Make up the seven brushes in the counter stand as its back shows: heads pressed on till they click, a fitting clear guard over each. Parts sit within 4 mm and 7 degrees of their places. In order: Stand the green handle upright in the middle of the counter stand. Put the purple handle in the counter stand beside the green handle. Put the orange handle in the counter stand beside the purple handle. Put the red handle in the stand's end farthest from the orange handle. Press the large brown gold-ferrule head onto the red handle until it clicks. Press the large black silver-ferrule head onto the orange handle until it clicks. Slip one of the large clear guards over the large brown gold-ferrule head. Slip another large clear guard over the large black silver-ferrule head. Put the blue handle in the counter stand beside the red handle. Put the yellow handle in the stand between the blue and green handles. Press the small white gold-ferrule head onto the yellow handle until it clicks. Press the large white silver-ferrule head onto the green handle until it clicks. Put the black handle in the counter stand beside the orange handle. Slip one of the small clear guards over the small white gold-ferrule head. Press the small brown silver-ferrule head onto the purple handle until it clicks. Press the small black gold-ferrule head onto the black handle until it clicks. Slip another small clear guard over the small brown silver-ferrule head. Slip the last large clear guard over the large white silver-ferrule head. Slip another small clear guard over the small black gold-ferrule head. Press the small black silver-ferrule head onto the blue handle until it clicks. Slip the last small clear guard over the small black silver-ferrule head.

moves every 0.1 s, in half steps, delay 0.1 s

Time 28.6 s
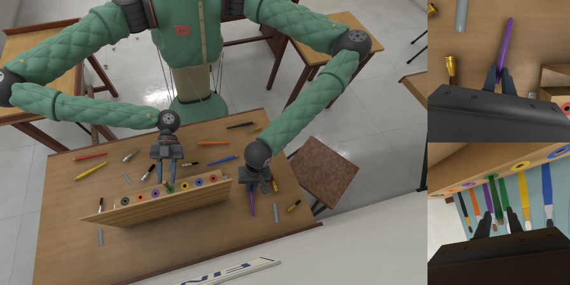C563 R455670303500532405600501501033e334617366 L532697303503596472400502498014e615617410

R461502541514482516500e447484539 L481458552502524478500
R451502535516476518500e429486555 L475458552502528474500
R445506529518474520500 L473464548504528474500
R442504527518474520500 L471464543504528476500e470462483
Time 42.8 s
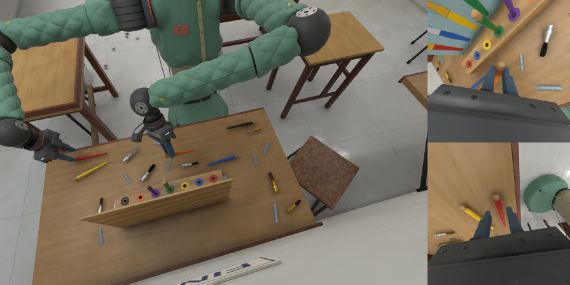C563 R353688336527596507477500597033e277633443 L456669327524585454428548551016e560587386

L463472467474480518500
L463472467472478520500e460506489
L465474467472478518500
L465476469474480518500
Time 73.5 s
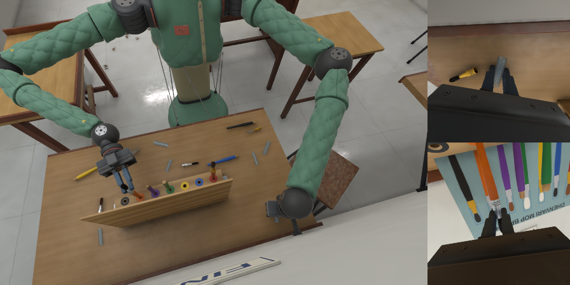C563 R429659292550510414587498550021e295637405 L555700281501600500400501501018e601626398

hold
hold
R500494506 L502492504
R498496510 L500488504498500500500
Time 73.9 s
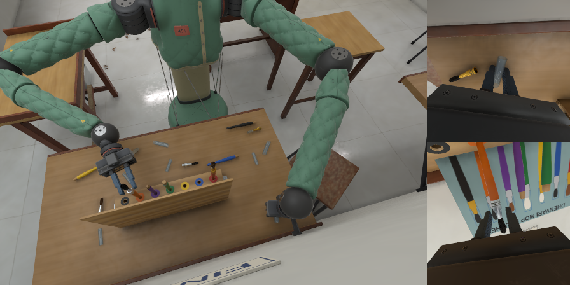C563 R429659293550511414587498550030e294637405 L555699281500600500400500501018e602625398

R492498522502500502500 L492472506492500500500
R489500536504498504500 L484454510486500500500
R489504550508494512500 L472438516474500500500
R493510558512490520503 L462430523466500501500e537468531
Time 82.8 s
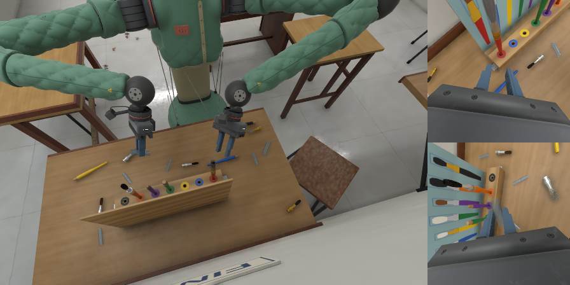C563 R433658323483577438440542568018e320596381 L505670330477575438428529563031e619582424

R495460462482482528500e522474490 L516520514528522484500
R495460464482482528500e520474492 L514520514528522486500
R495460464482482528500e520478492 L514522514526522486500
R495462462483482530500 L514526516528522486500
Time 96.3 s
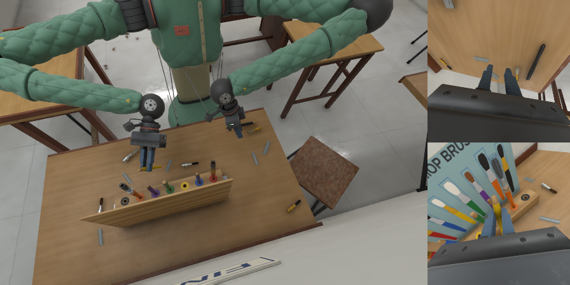C563 R443662310492541409403518517013e328603373 L527680358531593481496522598027e619593419

R576484493468488519500e591490442 L553512541513478530500
R574486491468488519500e585490449 L549514541512478528500
R572492487468488517500e585498452 L547518541512478528500
R570496485470490517500e587502454 L543520539512480528500
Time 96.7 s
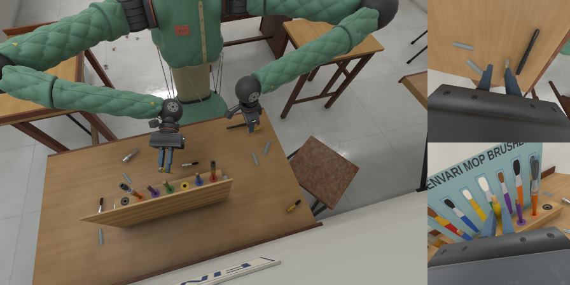C563 R457660308495521402401509507013e341600365 L536683366516598492479512597027e631599431

R560500483474492514500e579504461 L535520533510482524500
R544506481482494510500 L522522524508488516500
R524508484488496506500 L512518516504492508500
R506504492 L502510506
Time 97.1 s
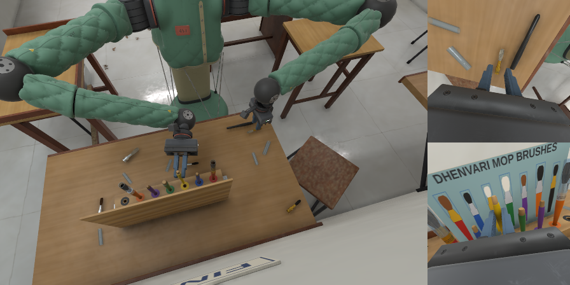C563 R469661304499504400400500501013e356600357 L543688371501600500467501594027e642607444

R498498498 L498502502500500500500
R498496500
hold
hold
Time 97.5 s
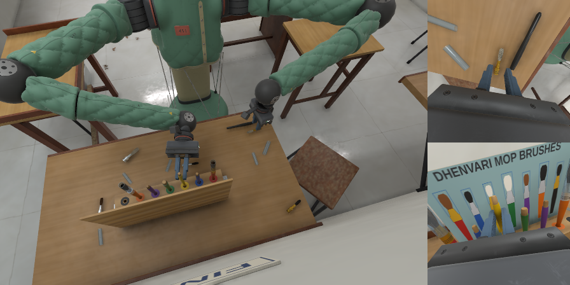C563 R469661303500503400400500500013e358601356 L543689372500600500466500594027e643609446

hold
hold
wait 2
R494498502 L496496500
L494496500
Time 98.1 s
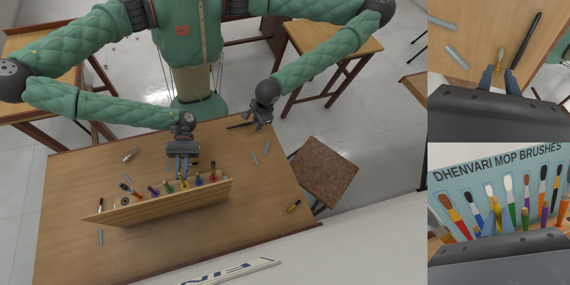C563 R469661303500503400400500500013e358601356 L543689372500600500466500594027e643609445

hold
L498498502
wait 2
R498500502 L498500502
R498506502 L498504502
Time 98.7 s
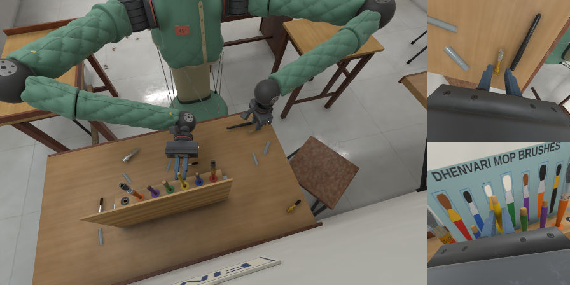C563 R469662303500503400400500500013e357601357 L543689372500600500466500594027e642609445

R498520502 L500518502e494508488
R500532502 L500534500
R500540502 L498540500
R498546502e510546488 L498538502
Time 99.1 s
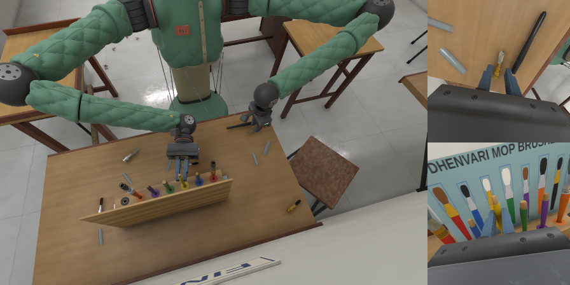C563 R469667303500503400400500500013e358603356 L543695371500600500466500594027e642610444

R498530502e500550492 L500522502
R496518502e494546496 L498510502500500500500
Re496528498
L498498502
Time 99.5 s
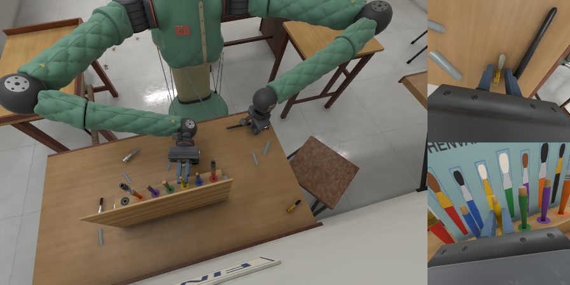C563 R469673303500503400400500500013e358612354 L543700371500600500466500594027e642613443

hold
L500498500500500500473
hold
hold
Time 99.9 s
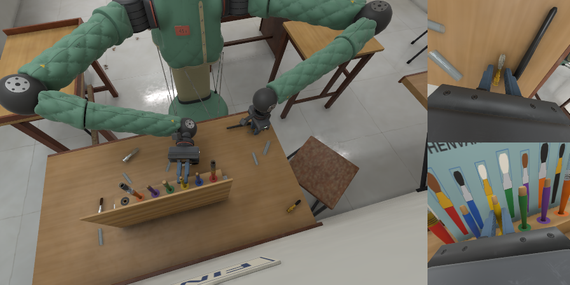C563 R469673303500503400400500500013e357613354 L543700371500600500466500594014e642613443

hold
hold
hold
R498498502500500500500
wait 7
R498496502500500500518
hold
hold
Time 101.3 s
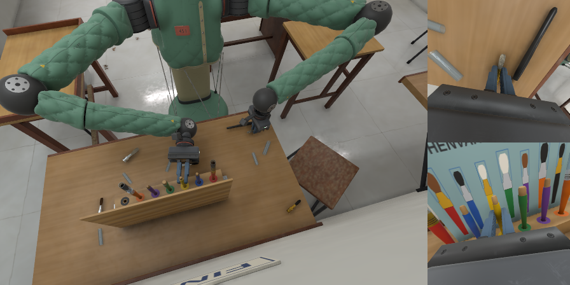C563 R469673303500503400400500500020e357613355 L543700371500600500466500594008e642613443

hold
R500498502
R500500504 L498494502
R498500508 L496492502
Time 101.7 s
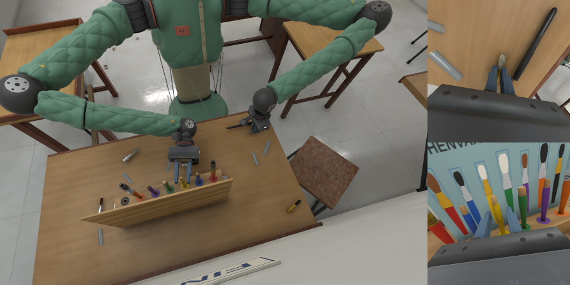C563 R469673303500503400400500500031e357613355 L543700371500600500466500594008e642613443

R496500520502502500500 L492480496496496500500
R493500534506502500500 L486466490490492502500
R485502542512502496500 L474458480482486502500
R471504545520502490500 L463458471476480504500
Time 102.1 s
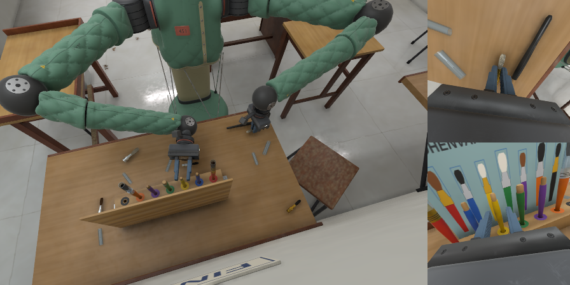C563 R468673307499505400400500501031e357613355 L541696370499600497463503593008e642612443

R459506541528504488500e452504521 L455458463470478507500
R453504537534506485500 L453462463470478507500
R449504535536508485500 L451462461470476509500
R447506533536508485500 L451464461470476509500e479496468
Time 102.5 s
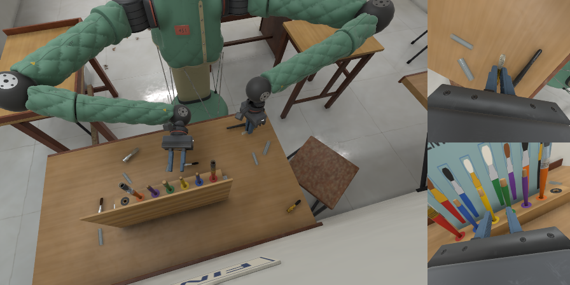C563 R461675315498523403400508504031e346613359 L533688363498597477449519584008e640609440

R445502531534508487500 L449462461468476509500
R442502529534510487500e437498541 L447462461468478509500
R444500527534510487500e443494541 L447466461470478511500
R442500527534512487500e437498545 L447466459470478511500
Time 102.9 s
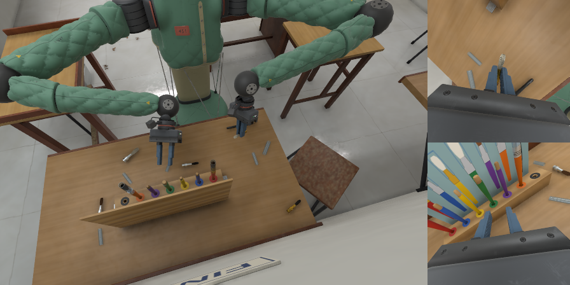C563 R449676322495547412402516514031e331614368 L522680354498590456434532568008e635608433

R442502527534512487500e445502545 L447468459470478511500
R440502525534512489500 L445466459468478513500
R442500523534512489500 L447466459468480513500
R442504523534514491500 L447470459470480513500
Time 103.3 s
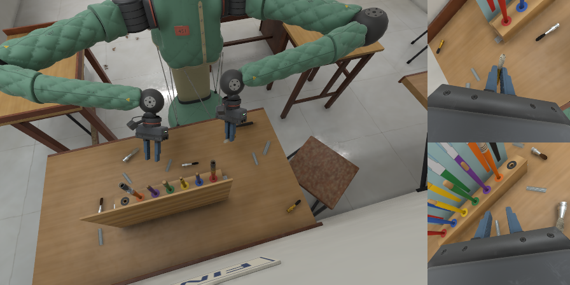C563 R437677327494568427406520526031e318613379 L511674345500578437422539549008e627609423

R444506523534516491500 L447470459470480515500e449522445
R444508523534516491500 L449470459468482515500e447520447
R446508523534516493500 L449470459468482515500
R448510523532516493500 L449470459468482515500
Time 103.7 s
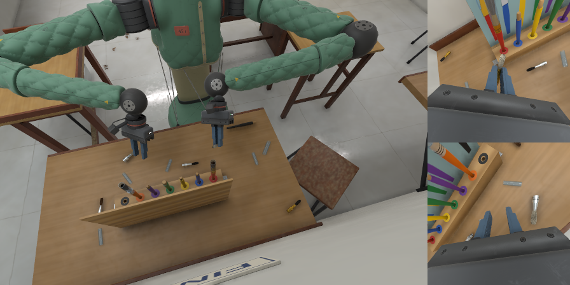C563 R424679331492585447411518541031e307615389 L499668335503562422412539528008e617613412

R448514525534516495500 L449472459468482515500
R450516523534516495500e480506524 L451474459468482515500e439532447
R456518523532516495500e486504518 L453474459468482515500e435528449
R460522523530516497500 L453472459468484517500e433532453
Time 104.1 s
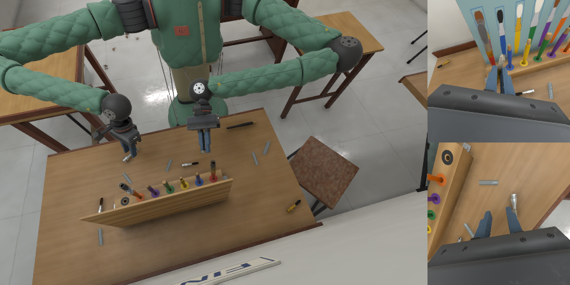C563 R413682336491595471417509555031e301617397 L488662326509544411406533507008e605619401

R472524518522512500500 L457474461468486517500e437532459
R484520512514508500500 L459476459466486517500
R494514508 L461476459466486515500
R498504504502500500500 L461476459468486515500
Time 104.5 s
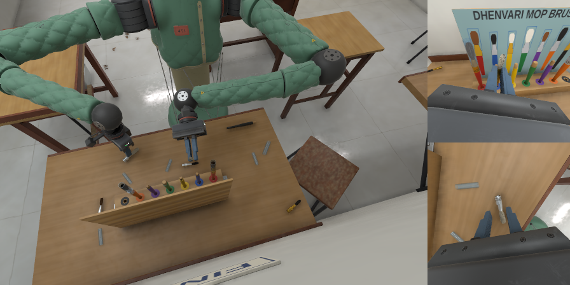C563 R406688339491599488422501563031e298618400 L478657317515523404403521489008e592625392

Re504504494 L465478461468488517500e437530469
Re504502494 L469480463468490515500e442526473
L479486466474492512500e450526479
L490496474484494508500e468520487
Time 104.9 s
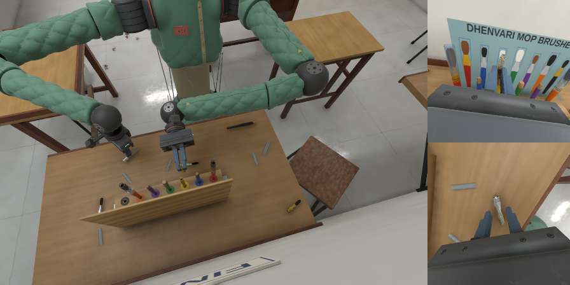C563 R406689340491599489422500563031e298619400 L470653307523503403403505477008e579631386

L498498486e480512492
L502498494e490508496
R502496502 L502496500e494510498
Le494510498
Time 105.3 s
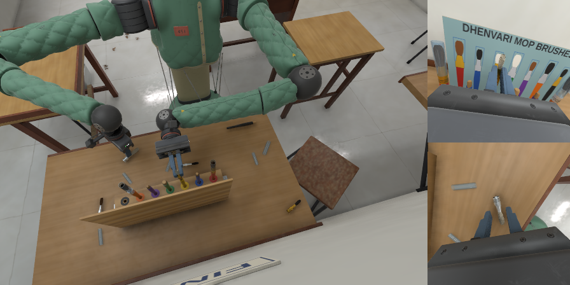C563 R406689339491599489422500563031e298619400 L469653303526497403403500474008e576632384

hold
hold
hold
hold
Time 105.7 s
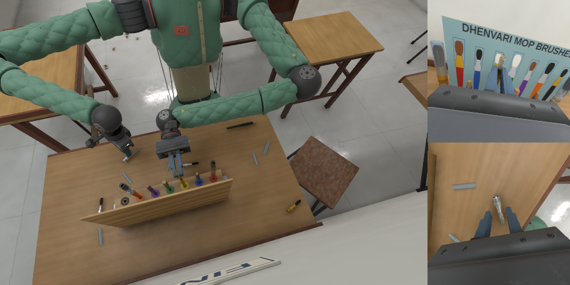C563 R406689339491599489422500563031e298618400 L469653303526497403403500474008e576633384

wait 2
R504496504 L504496504
R506496504
L504496504
hold
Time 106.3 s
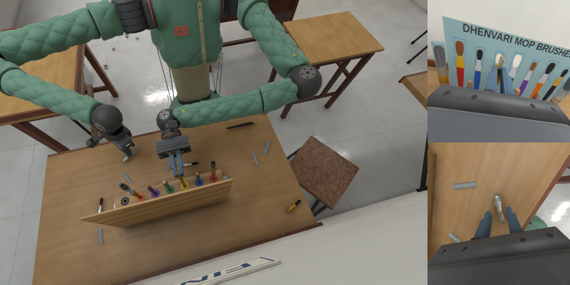C563 R406689340491599489422500563031e299618399 L469653303526497403403500474008e576633384

hold
R500500502 L502500502
R500506502 L502502502498500502500
R502522502 L502506502
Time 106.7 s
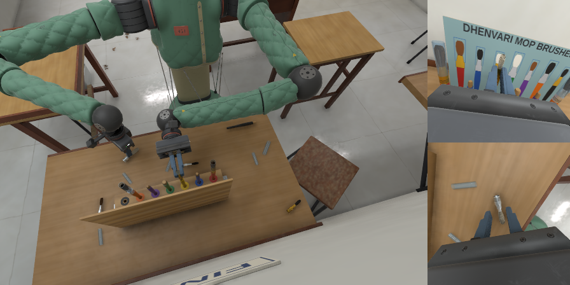C563 R406690340491599489422500563031e299619399 L469654303526497403403500474008e576633384

R504536504 L502508502
R502540504 L502508502
R500534502
R500520502 L500498504
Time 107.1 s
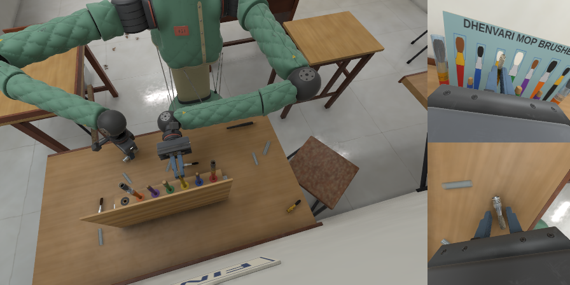C563 R407697340491599489422500563031e299621398 L469656303526496403403499474008e576635384

R502508502
hold
L502498502
R502498502500500500468
hold
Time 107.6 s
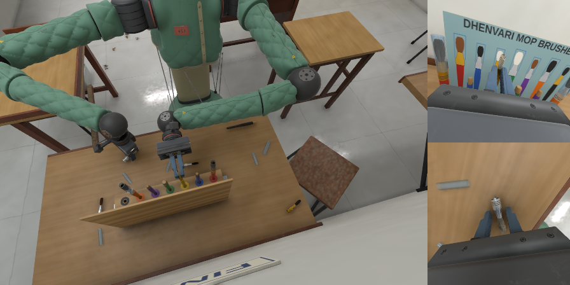C563 R407699340491599489422500563031e299622398 L469656303526496403403499474008e576635384

hold
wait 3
L502500502
L502504502
L502510504
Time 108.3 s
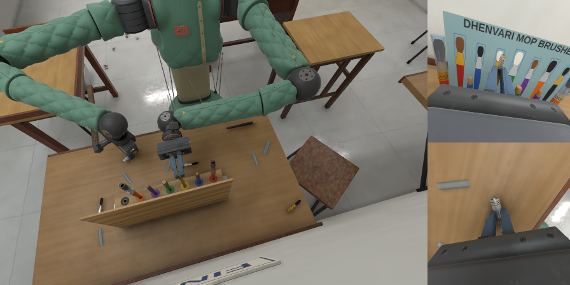C563 R407699340491599489422500563012e299622398 L469656303526496403403499474008e576635384

L500516504e494514498
L500520502e494514498
L502522502e494512498
L502524502
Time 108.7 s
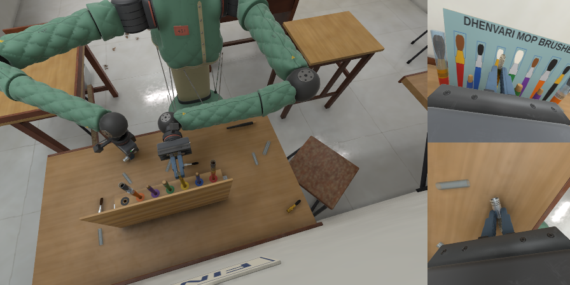C563 R407699340491599489422500563012e299622398 L469657303526495403403499474008e576636384

L502522502
hold
hold
L502508502
L500502502506500502518
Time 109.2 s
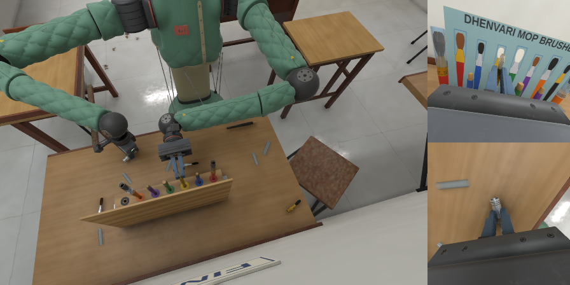C563 R407699340491599489422500563012e300622398 L469658303526494404403499474008e576636384

L500500502
hold
hold
L502494506
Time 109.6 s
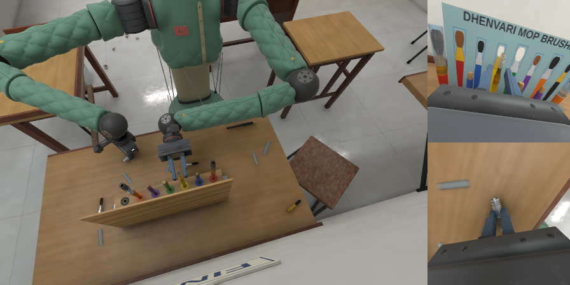C563 R407699340491599489422500563012e299622398 L469659303526496403403499474026e576637384

R500494504 L502494508
R500490502500502500500 L500496510
R506478500498506496500 L498498522502502500500
R510466496496510490500 L499500538504504498500e504500502
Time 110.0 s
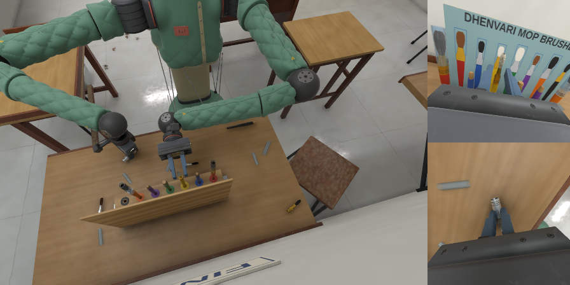C563 R407699340491599489423500564012e299622398 L469659304526497403403499474026e576637384

R518460492492516484500 L507502550512508494500e518488508
R522460490490520480500 L517504554518512490505
R526462488488524476500 L527510554524516486500
R528464486488526474500 L533514551528518484500
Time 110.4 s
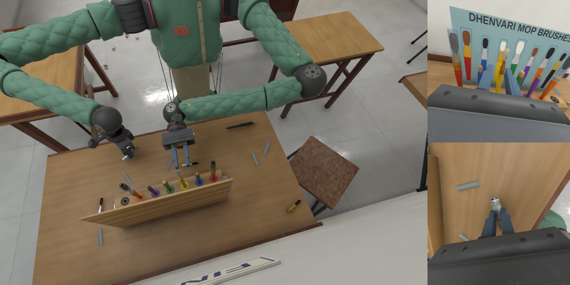C563 R410691337502599484432513573012e297621401 L471660314519505402402507482026e582634387

R528466484490526474500 L537512551530520483500e567472535
R528468484490526474500 L539512549528520486500e563464537
R528466484490526472500 L541512549528520486500
R528468484490526472500 L543510551528522486500
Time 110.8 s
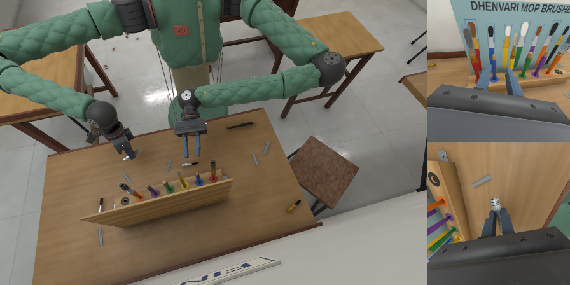C563 R416684333517595474452531582012e295621404 L479663325506524403402521499031e596627394

R528468484492526472500 L545510551528522486500e569464551
R530468483492524472500 L547510549528522486500
R530468483492524472500 L549510549528522486500
R530470483492524472500 L549512549528524486500e563464561
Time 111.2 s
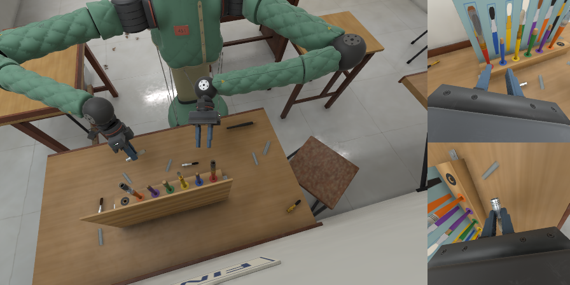C563 R422678329530588464476543587012e294622406 L488666335494543410407529520031e611619405

R530470481494524472500e504498494 L551512549526524486500e559460563
R530472481493524470500 L551512549526524486500e555462563
R532470481493524470500 L553512551526526486500e553460567
R530472481493524470500 L553514551526526488500
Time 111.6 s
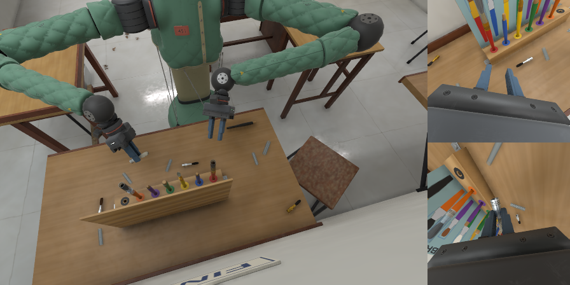C563 R428672325540579454502550587012e293622407 L499669345485560422415533542031e624611419

R530472481493522470500 L553514549526526488500
R530472481493522468500 L551514549526526488500
R530474479493522468500 L551514547526526488500e535466559
R530474479493520468500 L551516547526526490500e529470556
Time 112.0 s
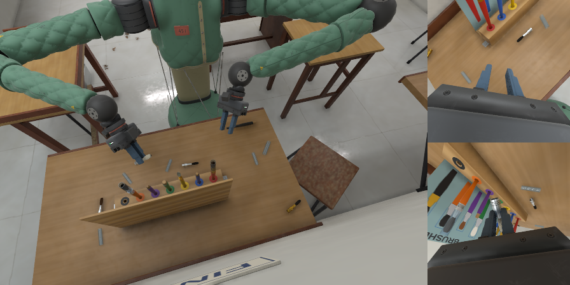C563 R434667321548567443528550582012e294624406 L510673356477575438429531563031e635603434

R530474479495520468500 L551518545524526490500e527478552
R530474479495520468500 L551520547526528490500
R530476479495520468500 L549520547526528490500
R530478479495520466500 L549520547524530492500
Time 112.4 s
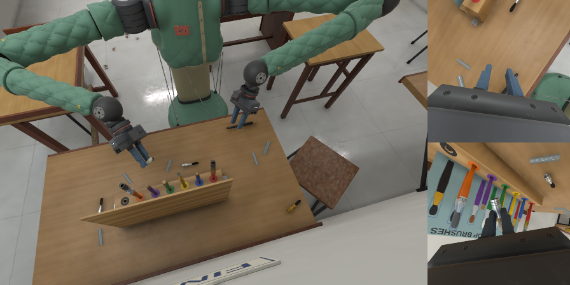C563 R441662316553553433550544575012e296626403 L520677365473587458445522581031e641598447

R528476478495518466500 L547524545524530492500
R528476478495518466500 L543524543524528492500
R526478478495518466500 L541526541524528492500e508508512
R528478478495518466500 L537528539522526494500e506508508
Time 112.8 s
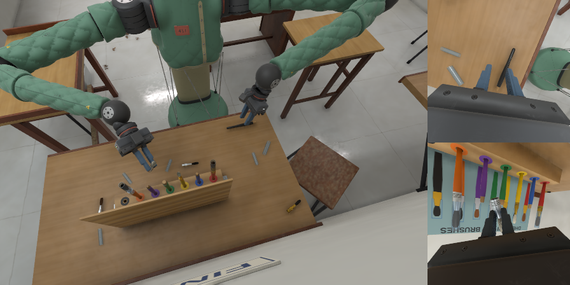C563 R446658310554538425569530565012e299631399 L530682374472594479465510593031e645599455

R528478476495516466500 L529526530516520496500
R528480476493516464500e529534465 L518524522510512496500
R526482476493514464500e531540467 L508516512506506498500
R524482476495514468500e531544467 L502506504
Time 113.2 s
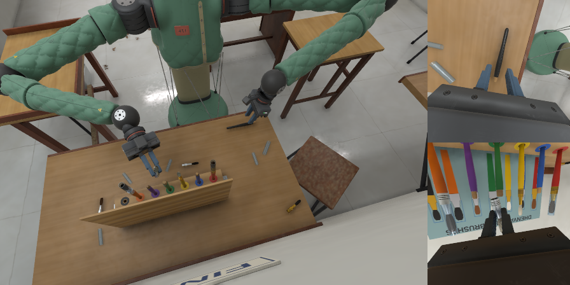C563 R452654305552521417582513555012e304637393 L535688380473596493477501597031e647601457

R520490478498510476500e531534469 L500500502
R518496484498506484500e530526473
R510498490498504492500
R504500496
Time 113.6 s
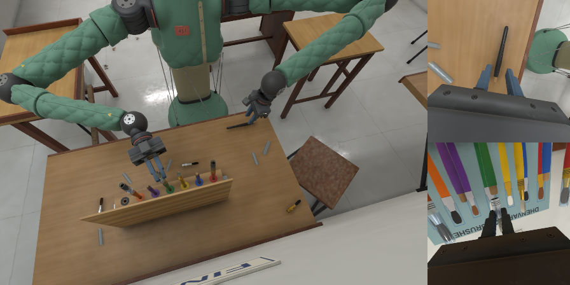C563 R456653300550512414587500550012e309644388 L535689380473596494478500597031e647601457

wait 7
L500498502
hold
hold
R500498502500500498500 L500502500
R500502504 L500508500
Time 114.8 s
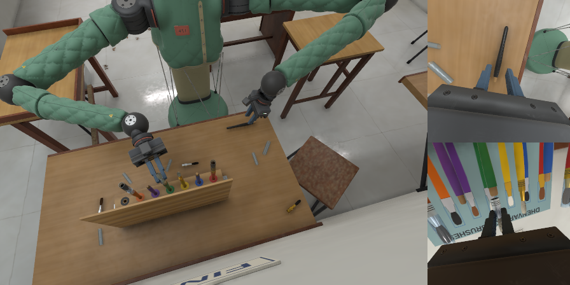C563 R456653299549511414587500550012e309645387 L535689380473596494478500597031e647601457

R500508504502500498500 L500522502
R502510504502500498500 L502536502
R502508502 L502540502
R502504502 L502536502
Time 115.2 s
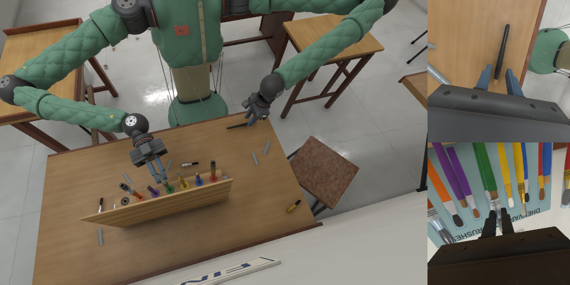C563 R456655300549511414587498550012e309646387 L535694379473596494478500597031e646604455

L500520502
L500508502
hold
hold
